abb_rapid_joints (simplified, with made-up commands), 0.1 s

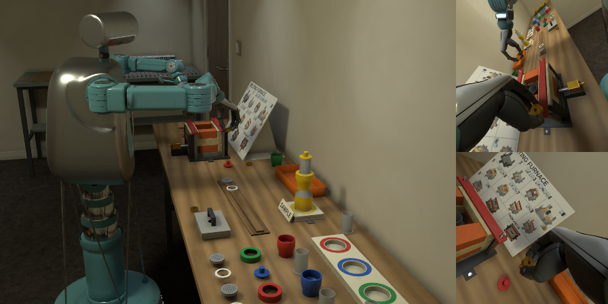R joints 97 15 -91 95 55 -72 67, 540 24 162, 0 0 -100, 95 31 0, 20, tips 16 27 124, 21 63 125, 4 62 125. L joints 88 84 -81 119 106 -56 -30, 412 305 164, 0 0 -100, -51 86 0, 20, tips 15 -26 124, 21 -62 126, 4 -60 126. Torso joints 291. Base. Camera 135 -1804 699, 20 92 -32, 98 -22 -1
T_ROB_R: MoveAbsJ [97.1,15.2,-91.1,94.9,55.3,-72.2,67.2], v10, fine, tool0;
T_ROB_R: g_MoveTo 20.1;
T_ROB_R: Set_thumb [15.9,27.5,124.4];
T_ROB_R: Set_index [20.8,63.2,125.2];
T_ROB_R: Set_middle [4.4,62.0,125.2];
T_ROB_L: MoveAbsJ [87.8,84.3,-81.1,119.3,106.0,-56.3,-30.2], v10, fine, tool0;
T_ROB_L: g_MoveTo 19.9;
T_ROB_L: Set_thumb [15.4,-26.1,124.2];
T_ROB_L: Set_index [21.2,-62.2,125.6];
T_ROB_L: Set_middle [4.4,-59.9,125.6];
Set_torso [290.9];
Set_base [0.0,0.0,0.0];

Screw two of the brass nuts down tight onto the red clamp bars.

T_ROB_R: MoveAbsJ [96.9,13.4,-90.0,92.0,58.4,-67.2,57.1], v150, fine, tool0;
T_ROB_R: g_MoveTo 5.4;
T_ROB_R: Set_thumb [15.7,34.5,122.9];
T_ROB_R: Set_index [20.6,59.2,124.2];
T_ROB_R: Set_middle [3.9,58.3,124.0];
T_ROB_L: MoveAbsJ [87.8,84.4,-81.1,119.3,106.0,-56.3,-30.2], v10, fine, tool0;
T_ROB_L: g_MoveTo 5.1;
T_ROB_L: Set_thumb [16.1,-35.6,122.1];
T_ROB_L: Set_index [20.7,-55.3,123.5];
T_ROB_L: Set_middle [3.8,-57.7,124.6];
Set_base [0.0,-0.2,0.0];
